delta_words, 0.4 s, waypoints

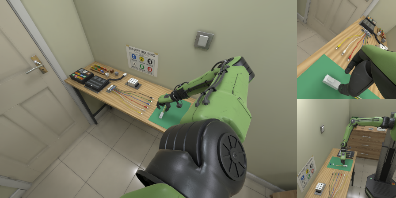R 97 678 518, 0 100 0, -92 0 40, 17, tips 15 24 124, 15 69 125, 6 44 75, -10 40 66. Head -55 48. Camera 1544, 0 74 67, 100 0 0

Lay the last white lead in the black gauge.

R down 46 tipaway 0 close 1t500500500i500500500m500500500r500500500
